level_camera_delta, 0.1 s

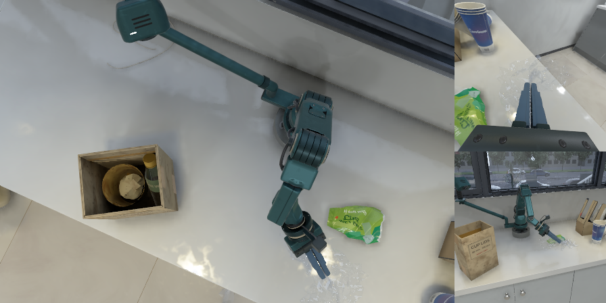R 218 1097 -119, 45 56 -70, -84 -1 -54, 2. Camera 1187, -1 99 16, 100 1 0

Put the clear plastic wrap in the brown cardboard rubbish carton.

R492490502501503501503
